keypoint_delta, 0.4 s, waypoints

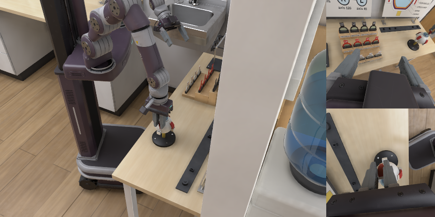R -20 916 902, 1 100 -3, -89 2 45, 17. L 67 819 1368, 46 54 -71, -79 -11 -60, 94. Base. Camera 1062, 0 68 73, 100 1 0

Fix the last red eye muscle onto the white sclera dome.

R495514503491500510504499504 L500500500 B500500500
